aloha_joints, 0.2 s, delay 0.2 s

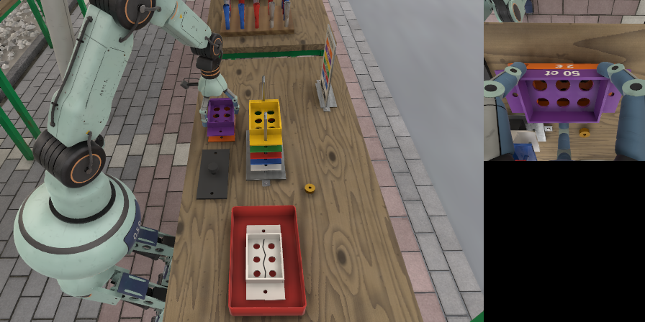R joints -54 25 107 -14 42 3, 264 383 52, 1 0 -100, 49 87 0, 115, tips 0 -67 149, 54 27 148, -59 33 147. Torso joints 157. Base. Camera 406 -568 823, -5 68 -73, 100 1 -5
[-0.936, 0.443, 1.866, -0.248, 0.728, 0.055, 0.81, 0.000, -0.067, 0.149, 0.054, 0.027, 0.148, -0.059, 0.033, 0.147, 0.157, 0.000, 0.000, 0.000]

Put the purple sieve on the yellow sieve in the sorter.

[-0.943, 0.321, 1.820, -0.213, 0.891, 0.011, 0.70, 0.000, -0.061, 0.149, 0.043, 0.027, 0.148, -0.042, 0.024, 0.148, 0.157, 0.000, 0.000, 0.000]
